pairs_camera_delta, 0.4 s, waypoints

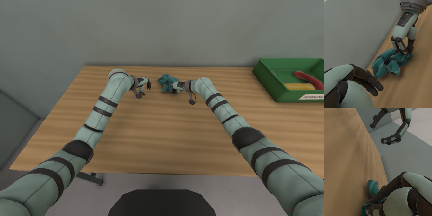R 68 -98 728, -18 24 95, -87 -49 -5, 0, tips 14 33 105, 19 42 105, 2 38 106. L -83 -91 651, 11 47 88, -50 79 -36, 34, tips 13 -16 104, 18 -62 105, 3 -63 105. Base. Head 0 43. Camera 541, 0 -62 -79

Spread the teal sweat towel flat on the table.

R: position x=+35 y=+6 z=-8 rotation rx=-5.6 ry=+3.9 rz=+9.1 thumb thumb_x=+2 thumb_y=+28 thumb_z=-13 index index_x=-3 index_y=-17 index_z=-9 middle middle_x=+3 middle_y=-9 middle_z=-6 | L: position x=+0 y=+0 z=+0 grip=-1 thumb thumb_x=+0 thumb_y=+0 thumb_z=+0 middle middle_x=+0 middle_y=+1 middle_z=+0
